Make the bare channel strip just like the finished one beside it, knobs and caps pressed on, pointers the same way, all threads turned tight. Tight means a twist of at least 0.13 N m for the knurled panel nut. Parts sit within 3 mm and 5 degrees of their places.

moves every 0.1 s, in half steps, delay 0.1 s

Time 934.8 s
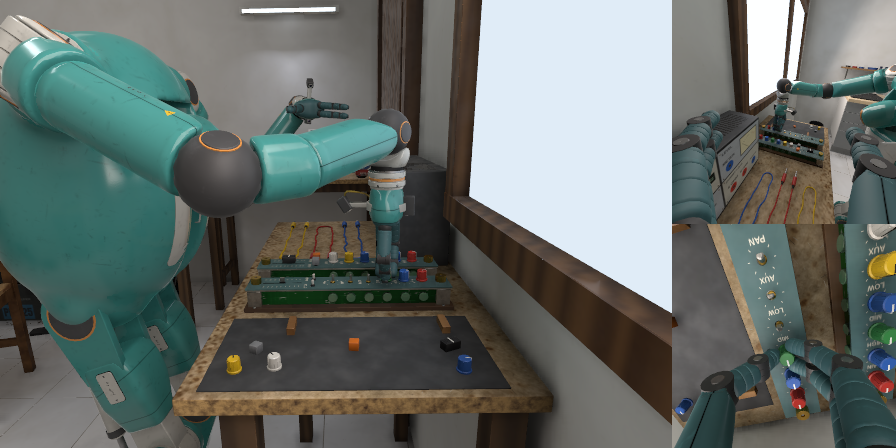C515 R520564416500600501516499599007t500488645i512511646m488513647e468515361 L487495526529507404404495471126t500575645i512426647m488426647e420543565

Rt500497500i500503500m500503500
Rt500496499i500503499m500504499
Rt500496500i500505500m500505500
Rt500496501i500506500m500504500
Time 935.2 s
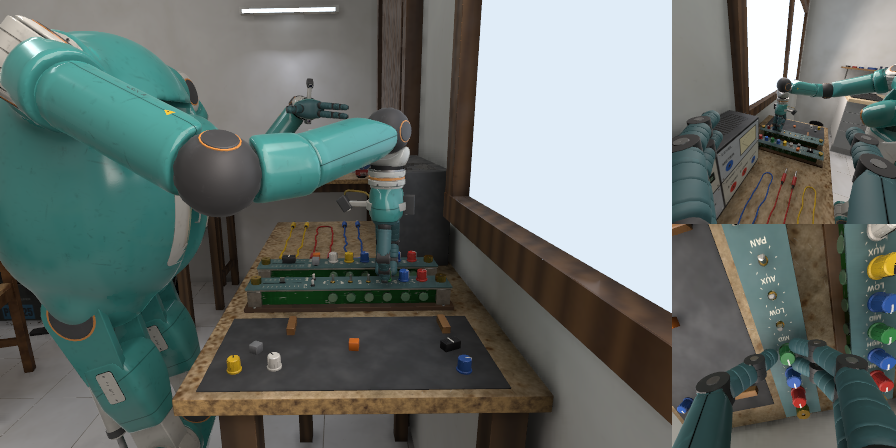C515 R520564416500600501516499599013t500484644i512514646m488516646e468515361 L487495526529508404404495471126t500575645i512426647m488426647e420543565

Rt500497501m500502500
Ri500502500
R500498500
R502480492500498500500
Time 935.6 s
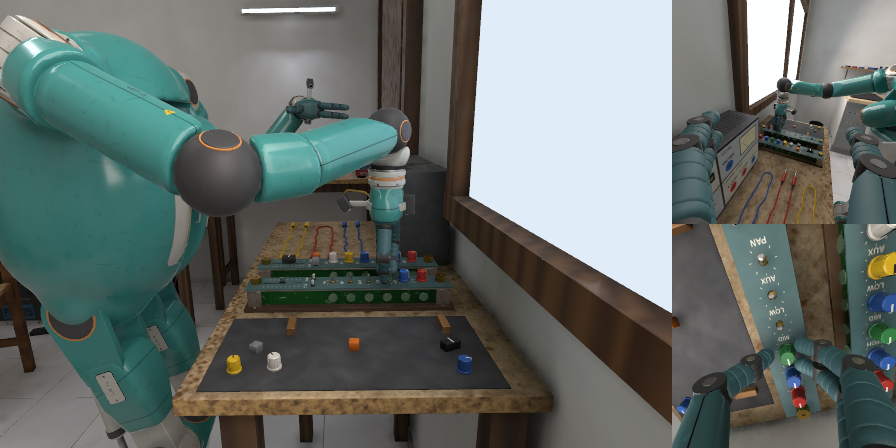C515 R520564416500600501516499599020t500481645i512519646m488519646e468515361 L487495526529508404404495471126t500575645i512426647m488426647e420543565

R507464480501496497500
R520470448501490493500
R531486415499484489500
R541496398501482488500
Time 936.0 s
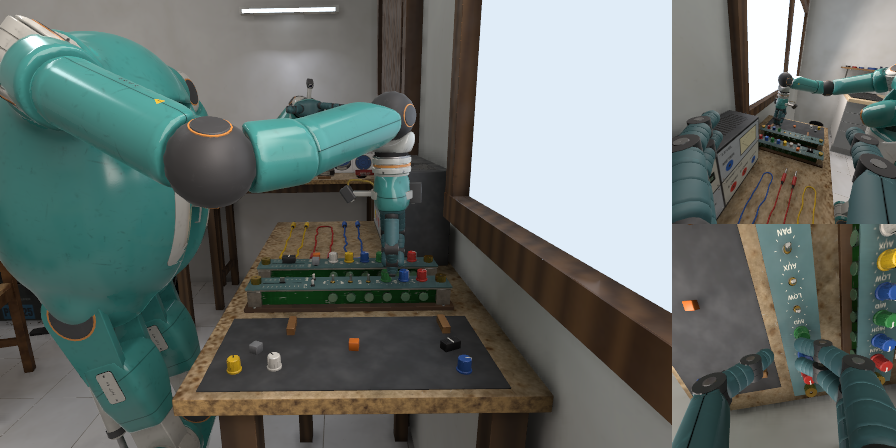C515 R524558405504600501509498600021t500481645i512519646m488519646e467510354 L487495526529507404404495471126t500575645i512426647m488426647e420543565

R543498395500482487500
R541500396500482487500
R541500394498482488500
R541502396498482488500
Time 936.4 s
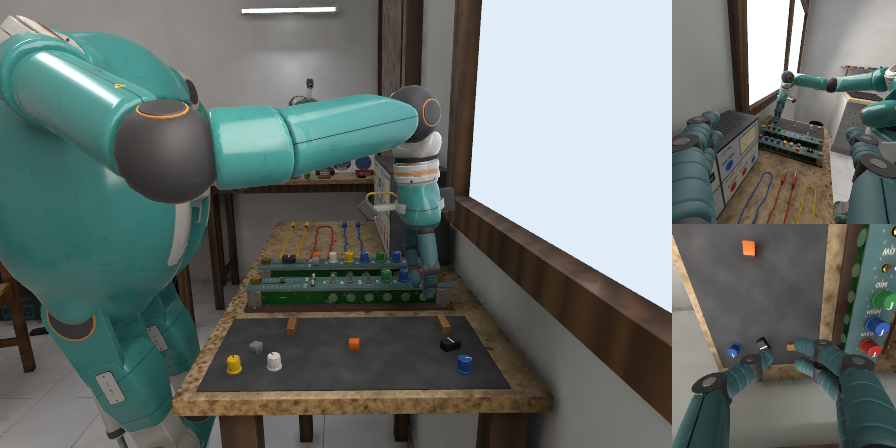C515 R534558383513599503495498600021t500481645i512519646m488519646e461507344 L487495526529507404404495471126t500575645i512426647m488426647e420543565

R539508404498482488500
R528530430497488490500
R517548459498492492500
R507550483
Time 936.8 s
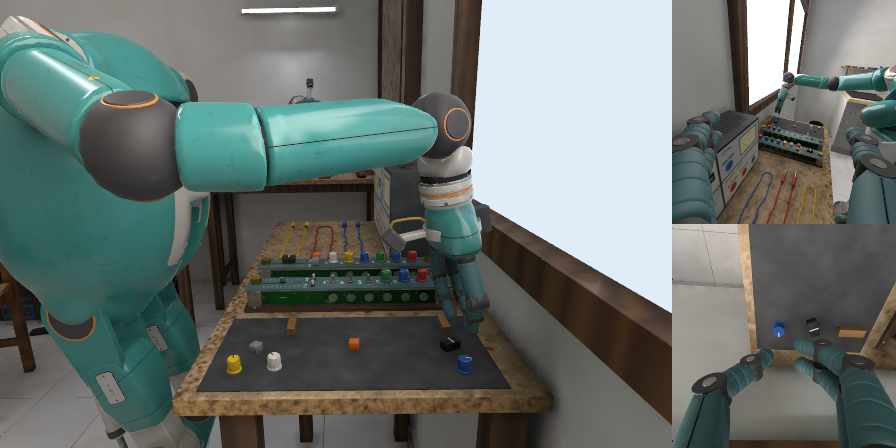C515 R540564367520598503485500599021t500481645i512519646m488519646e458507340 L487496526529508405404495471126t500575645i512426647m488426647e420543565

R502538495
R500520500
R498508501
hold
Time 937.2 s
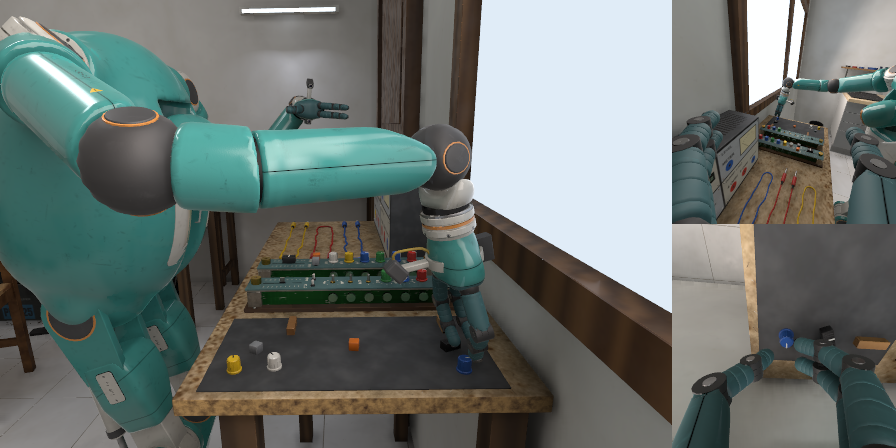C515 R540569366521598503485500599021t500481645i512519646m488519646e457509341 L487495526529508404404495471126t500575645i512426647m488426647e420543565

hold
R496514502500508500500
R494528501500516500500
R494530501500512500500
R498520501
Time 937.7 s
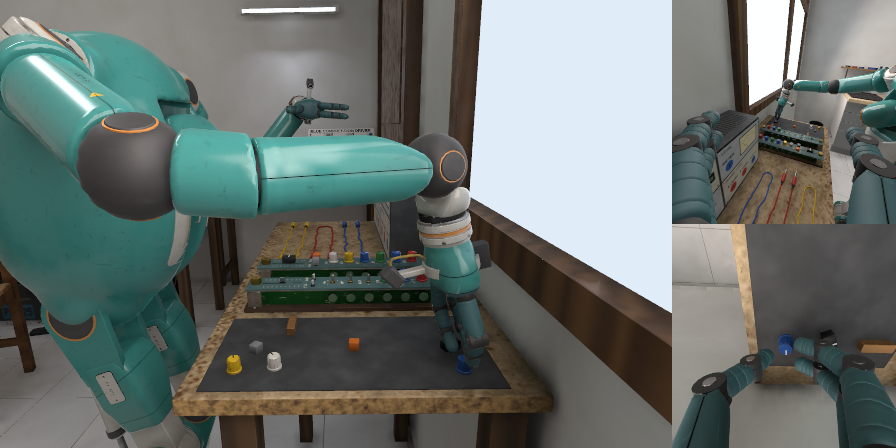C515 R539573367521598502492500600021t500481645i512519646m488519646e456512341 L487496526529508404404495471126t500575645i512426647m488426647e420543565

R500512500
hold
hold
hold
